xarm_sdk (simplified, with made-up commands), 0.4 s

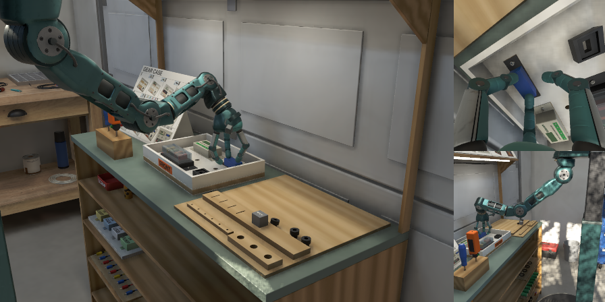R 620 83 900, 4 -3 -100, -50 86 -4, 44, tips 0 -31 151, 29 17 152, -23 13 149. Base. Camera -149 -1057 1389, 53 79 -32, 83 -56 -1
arm.set_servo_cartesian([619.9, 83.0, 899.6, -177.5, 1.3, -149.7])
arm.set_gripper_position(254)
arm.move_thumb(0.0, -30.6, 151.2)
arm.move_index(29.2, 16.9, 152.3)
arm.move_middle(-23.3, 13.4, 149.5)
base.move(0.0, 0.0, 0.0)

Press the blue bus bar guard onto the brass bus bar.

arm.set_servo_cartesian([619.2, 83.3, 881.3, -179.7, -0.2, -149.8])
arm.set_gripper_position(440)
arm.move_thumb(0.0, -50.0, 156.4)
arm.move_index(29.5, 17.1, 152.4)
arm.move_middle(-48.1, 28.1, 155.8)
